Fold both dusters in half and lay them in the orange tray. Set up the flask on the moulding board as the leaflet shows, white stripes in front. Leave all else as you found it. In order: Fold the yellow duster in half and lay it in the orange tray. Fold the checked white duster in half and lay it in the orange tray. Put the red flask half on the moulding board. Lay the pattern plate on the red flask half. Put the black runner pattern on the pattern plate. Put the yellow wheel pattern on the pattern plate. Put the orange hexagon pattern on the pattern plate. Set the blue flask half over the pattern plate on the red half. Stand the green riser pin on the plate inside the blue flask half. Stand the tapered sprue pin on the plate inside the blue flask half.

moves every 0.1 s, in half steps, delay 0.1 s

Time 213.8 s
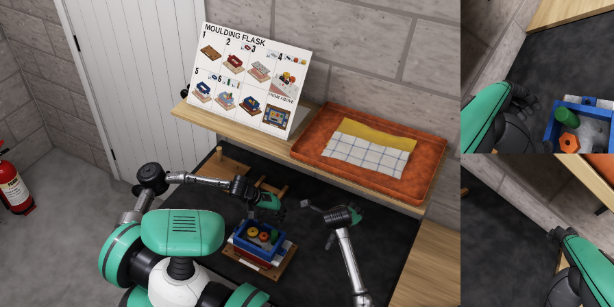C544 R573787452500600501554500584096t515464606i521629607m504630608r487631604l470624585e572782358 L521814483500600499402500479051t515486624i521420625m504420625r487423622l472422610e419784508

hold
Li500499500
hold
hold
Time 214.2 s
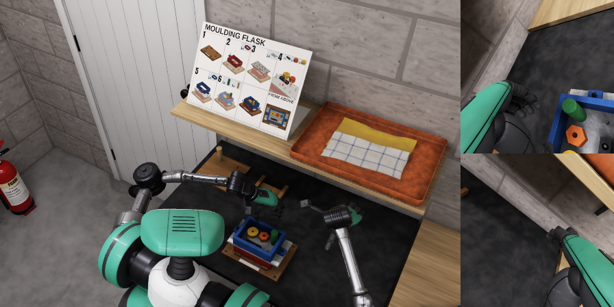C544 R573787452500600500554500584096t515464606i521629607m504630608r487631604l470624585e572782358 L521814485500600499402500479053t515487624i521419625m504419625r487419622l472417609e418784508

B501503498
B502513491
B505527481
L495500505500500500500 B508542471
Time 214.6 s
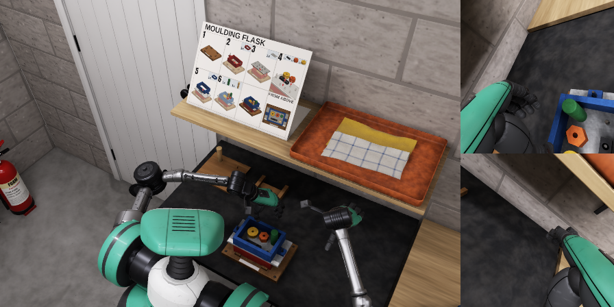C544 R573788451499600501555500584096t515464606i521629607m504630608r487631604l470624585e570782358 L521814485499600499402499481053t515487624i521419625m504419625r487419622l472417609e418784509

B511553464
B512561459
B513564457
B513563457
